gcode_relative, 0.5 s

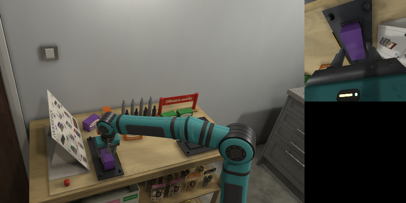R 498 513 88, 18 2 -98, -12 99 0, 64. Camera -411 613 985, 80 -28 -53, -26 -96 10

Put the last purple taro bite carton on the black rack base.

G91 G1 X83.5 Y14.9 Z22.7 A0.4 B2.6 C-12.7 S67.5
